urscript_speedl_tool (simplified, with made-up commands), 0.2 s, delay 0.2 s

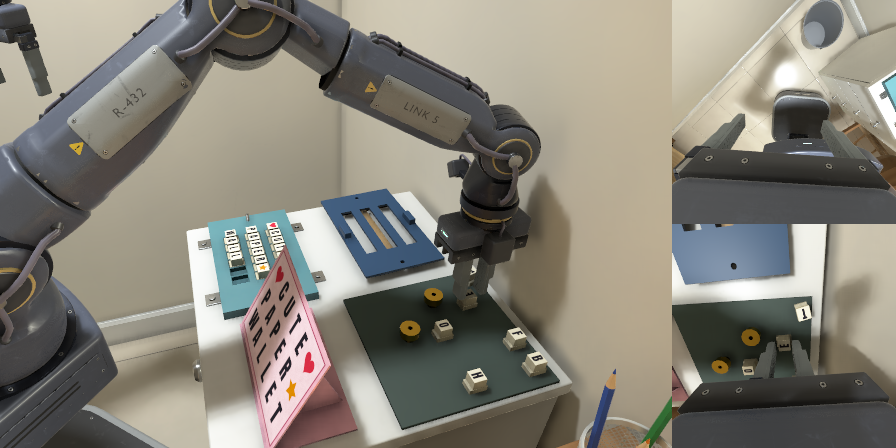R 187 465 501, 0 100 0, 95 0 32, 23. L -532 268 792, 0 100 0, 89 0 -46, 110. Base. Camera 1226, 0 58 82, 100 1 0

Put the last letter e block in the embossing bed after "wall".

right: speedl(in_tool([-0.001, -0.001, 0.006, 0.00, 0.00, 0.00]), a=5)
right: rq_move(221)
left: speedl(in_tool([0.000, 0.000, 0.000, 0.00, 0.00, 0.00]), a=5)
left: rq_move(0)
set_base([0.000, 0.000, 0.00])
